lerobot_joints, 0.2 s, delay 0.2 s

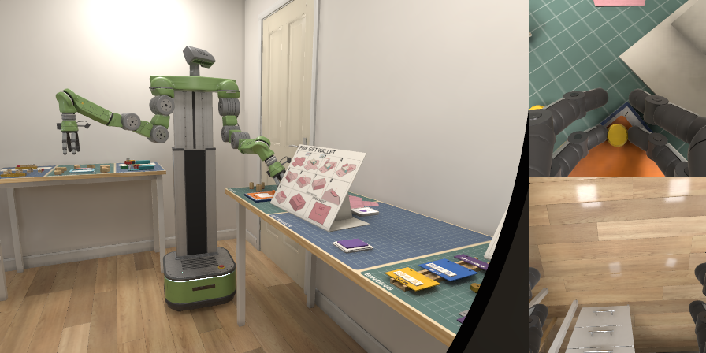R joints 67 12 91 15 109 161 38, 269 -639 212, 0 0 -100, 100 6 0, 126, tips 18 -74 147, 18 74 147, -18 74 147, -18 -74 147. L joints 5 14 54 27 127 87 -62, 679 358 42, 32 47 -82, 82 -57 0, 17, tips 18 16 146, 18 -16 147, -18 -16 147, -18 17 147. Torso joints 682. Base. Camera 2101 -257 376, -93 32 -17, 32 95 1
{"right_j1.pos": 67.0, "right_j2.pos": 12.0, "right_j3.pos": 90.6, "right_j4.pos": 14.9, "right_j5.pos": 108.6, "right_j6.pos": 161.0, "right_j7.pos": 37.8, "right_grip.pos": 100, "right_thumb_x.pos": 18.4, "right_thumb_y.pos": -73.8, "right_thumb_z.pos": 146.7, "right_index_x.pos": 18.4, "right_index_y.pos": 73.7, "right_index_z.pos": 146.7, "right_middle_x.pos": -18.4, "right_middle_y.pos": 73.7, "right_middle_z.pos": 146.7, "right_ring_x.pos": -18.4, "right_ring_y.pos": -73.7, "right_ring_z.pos": 146.7, "left_j1.pos": 4.8, "left_j2.pos": 14.3, "left_j3.pos": 53.7, "left_j4.pos": 27.4, "left_j5.pos": 127.0, "left_j6.pos": 87.4, "left_j7.pos": -62.2, "left_grip.pos": 13, "left_thumb_x.pos": 18.4, "left_thumb_y.pos": 16.5, "left_thumb_z.pos": 146.5, "left_index_x.pos": 18.4, "left_index_y.pos": -16.1, "left_index_z.pos": 146.5, "left_middle_x.pos": -18.4, "left_middle_y.pos": -16.1, "left_middle_z.pos": 146.9, "left_ring_x.pos": -18.4, "left_ring_y.pos": 16.6, "left_ring_z.pos": 146.7, "t1.pos": 682.5, "forward.pos": 0.0, "left.pos": 0.0, "turn_left.pos": 0.0}

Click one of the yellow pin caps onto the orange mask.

{"right_j1.pos": 67.0, "right_j2.pos": 12.0, "right_j3.pos": 90.6, "right_j4.pos": 14.9, "right_j5.pos": 108.6, "right_j6.pos": 161.0, "right_j7.pos": 37.8, "right_grip.pos": 100, "right_thumb_x.pos": 18.4, "right_thumb_y.pos": -73.8, "right_thumb_z.pos": 146.7, "right_index_x.pos": 18.4, "right_index_y.pos": 73.6, "right_index_z.pos": 146.7, "right_middle_x.pos": -18.4, "right_middle_y.pos": 73.6, "right_middle_z.pos": 146.7, "right_ring_x.pos": -18.4, "right_ring_y.pos": -73.6, "right_ring_z.pos": 146.7, "left_j1.pos": 4.8, "left_j2.pos": 14.3, "left_j3.pos": 53.7, "left_j4.pos": 27.4, "left_j5.pos": 127.0, "left_j6.pos": 87.4, "left_j7.pos": -62.1, "left_grip.pos": 29, "left_thumb_x.pos": 18.4, "left_thumb_y.pos": 26.0, "left_thumb_z.pos": 146.5, "left_index_x.pos": 18.4, "left_index_y.pos": -26.3, "left_index_z.pos": 146.6, "left_middle_x.pos": -18.4, "left_middle_y.pos": -26.0, "left_middle_z.pos": 145.8, "left_ring_x.pos": -18.4, "left_ring_y.pos": 26.4, "left_ring_z.pos": 145.8, "t1.pos": 682.5, "forward.pos": 0.0, "left.pos": 0.0, "turn_left.pos": 0.0}
